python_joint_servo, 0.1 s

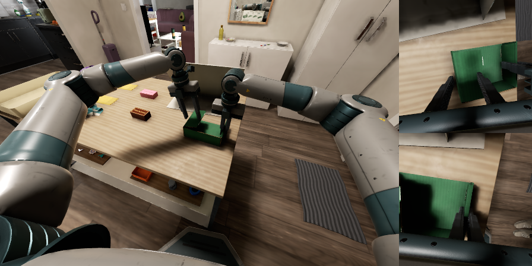R joints 87 17 -85 94 -93 94 -93, 601 -16 28, 0 0 -100, -18 -98 0, 8. L joints 90 37 -83 94 100 -87 47, 633 147 81, -4 -23 -97, -18 -95 24, 60. Torso joints 531. Base. Camera 134 16 497, 68 13 -72, 19 -98 0
right.servo_j([1.516, 0.302, -1.484, 1.646, -1.622, 1.645, -1.616])
right.gripper.move(0.008)
left.servo_j([1.573, 0.642, -1.441, 1.645, 1.741, -1.523, 0.825])
left.gripper.move(0.060)
torso.move(0.531)
base.move(0.000, 0.000, 0.000)

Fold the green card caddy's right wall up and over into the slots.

right.servo_j([1.510, 0.303, -1.487, 1.645, -1.626, 1.639, -1.620])
right.gripper.move(0.004)
left.servo_j([1.568, 0.603, -1.505, 1.662, 1.663, -1.520, 0.875])
left.gripper.move(0.061)
